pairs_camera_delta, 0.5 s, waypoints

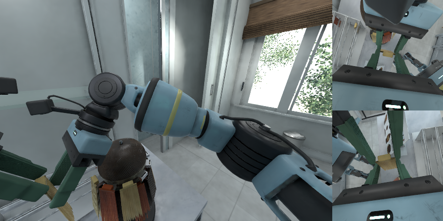R -205 147 211, -41 89 -17, -74 -22 63, 46. L -219 118 185, 31 71 63, 74 23 -63, 41. Base. Camera 592, 0 -94 -34

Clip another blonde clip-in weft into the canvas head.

R: position x=+9 y=+4 z=+9 rotation rx=+0.0 ry=+0.4 rz=+0.2 grip=-12 | L: position x=-6 y=-9 z=-6 rotation rx=+0.0 ry=-0.9 rz=-0.4 grip=-3 | base forward=+0 left=+0 turn_left=+0.0
